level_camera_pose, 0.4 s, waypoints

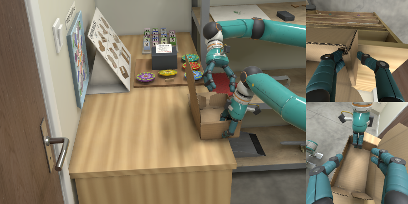R 220 662 1296, 7 63 -77, -89 -31 -33, 69, tips 0 -44 146, 12 42 147, -12 42 148. L 214 775 1167, -31 94 11, 1 11 -99, 4, tips 0 7 144, 12 -15 145, -12 -14 145. Base. Camera 801, -2 48 88, 100 4 0
R555666574507563423411469467069t500500500i500500500m500500500 L553694542469594511501511401004t500500500i500500500m500500500 B500500500

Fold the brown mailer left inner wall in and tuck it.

R556671562508562422404484478100t500485499i500516499m500516499 L553694542469594511501511401000t500479487i500511496m500512495
